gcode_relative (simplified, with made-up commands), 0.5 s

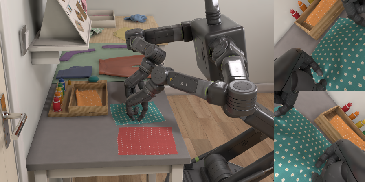R 430 123 793, -2 0 -100, 96 27 -2, 4, tips 15 32 122, 17 58 123, 7 43 69, -9 40 61, -21 39 55. L 438 293 792, -1 0 -100, -95 32 1, 0, tips 16 -37 121, 16 -60 123, 7 -44 70, -9 -40 61, -21 -40 56. Base. Camera 580 1683 1478, -9 -92 -38, -99 10 0

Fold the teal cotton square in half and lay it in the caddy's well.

T1 G91 G1 X-0.8 Y0.4 Z2.3 A0.1 B0.0 C0.1 S25.4
T1 M100 (thumb) 0.0 -11.3 2.5
T1 M100 (index) -1.2 11.5 2.2
T1 M100 (middle) 0.1 -0.2 2.9
T1 M100 (ring) -0.9 -0.4 3.3
T1 M100 (little) -0.5 -0.4 3.0
T2 G91 G1 X-0.3 Y-0.5 Z2.3 A-0.1 B-0.2 C0.0 S26.1
T2 M100 (thumb) -0.9 10.5 2.5
T2 M100 (index) -2.1 -14.6 2.9
T2 M100 (middle) -0.9 0.5 3.2
T2 M100 (ring) -0.7 0.2 3.7
T2 M100 (little) 0.1 0.3 2.4
